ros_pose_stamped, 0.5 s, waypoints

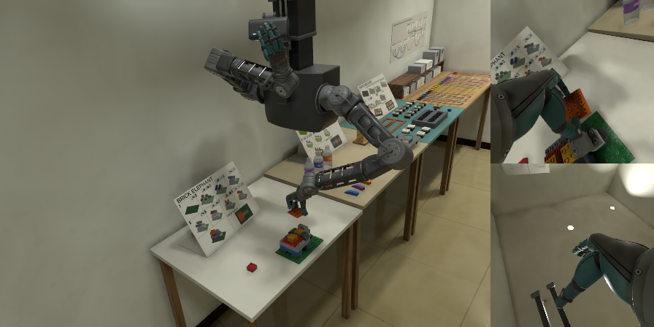R 396 159 1701, 11 -41 91, 63 73 25, 96, tips 15 -12 123, 21 106 124, 4 106 125, -13 107 122. L 220 132 889, -1 0 -100, 17 99 0, 33, tips 15 -14 110, 16 -79 109, 7 -45 63, -11 -43 55. Base. Camera 1350 999 1862, -62 -64 -44, -68 73 -11
right_pose: {position: {x: 0.3963, y: 0.1592, z: 1.7008}, orientation: {x: 0.179, y: 0.122, z: -0.320, w: 0.922}}
right_gripper: {position: 0.0960}
right_thumb: {thumb_x: 0.0150, thumb_y: -0.0120, thumb_z: 0.1231}
right_index: {index_x: 0.0211, index_y: 0.1056, index_z: 0.1242}
right_middle: {middle_x: 0.0040, middle_y: 0.1063, middle_z: 0.1253}
right_ring: {ring_x: -0.0125, ring_y: 0.1067, ring_z: 0.1216}
left_pose: {position: {x: 0.2202, y: 0.1317, z: 0.8890}, orientation: {x: -0.084, y: -0.996, z: -0.002, w: 0.003}}
left_gripper: {position: 0.0333}
left_thumb: {thumb_x: 0.0147, thumb_y: -0.0137, thumb_z: 0.1100}
left_index: {index_x: 0.0155, index_y: -0.0787, index_z: 0.1095}
left_middle: {middle_x: 0.0067, middle_y: -0.0453, middle_z: 0.0629}
left_ring: {ring_x: -0.0108, ring_y: -0.0432, ring_z: 0.0554}
base: {forward: 0.0000, left: 0.0000, turn_left: 0.000}

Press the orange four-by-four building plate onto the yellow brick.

right_pose: {position: {x: 0.3962, y: 0.1593, z: 1.7008}, orientation: {x: 0.179, y: 0.122, z: -0.320, w: 0.922}}
right_thumb: {thumb_x: 0.0149, thumb_y: -0.0120, thumb_z: 0.1231}
left_pose: {position: {x: 0.3219, y: 0.1781, z: 0.8854}, orientation: {x: 0.004, y: -1.000, z: -0.002, w: 0.003}}
left_gripper: {position: 0.0179}
left_thumb: {thumb_x: 0.0152, thumb_y: -0.0221, thumb_z: 0.1090}
left_index: {index_x: 0.0159, index_y: -0.0714, index_z: 0.1079}
left_middle: {middle_x: 0.0067, middle_y: -0.0443, middle_z: 0.0637}
base: {forward: 0.0003, left: 0.0000, turn_left: 0.000}
